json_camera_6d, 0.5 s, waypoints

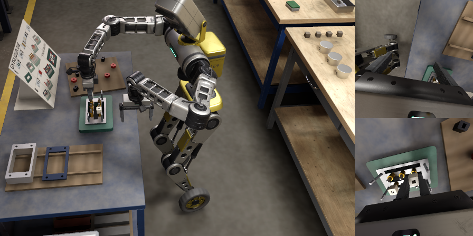R -423 -112 1804, -6 71 70, -15 -70 70, 23. L -175 0 1599, -6 71 71, -99 6 -14, 110. Base. Camera 1320, 6 -71 -71
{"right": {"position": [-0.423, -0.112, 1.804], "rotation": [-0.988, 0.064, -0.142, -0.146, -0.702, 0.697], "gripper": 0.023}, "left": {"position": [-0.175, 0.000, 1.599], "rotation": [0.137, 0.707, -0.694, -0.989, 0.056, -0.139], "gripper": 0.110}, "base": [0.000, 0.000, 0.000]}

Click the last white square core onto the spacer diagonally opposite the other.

{"right": {"position": [-0.424, -0.094, 1.823], "rotation": [-0.988, 0.064, -0.142, -0.146, -0.702, 0.697], "gripper": 0.000}, "left": {"position": [-0.175, 0.000, 1.599], "rotation": [0.127, 0.711, -0.692, -0.990, 0.052, -0.128], "gripper": 0.110}, "base": [0.000, 0.000, 0.000]}
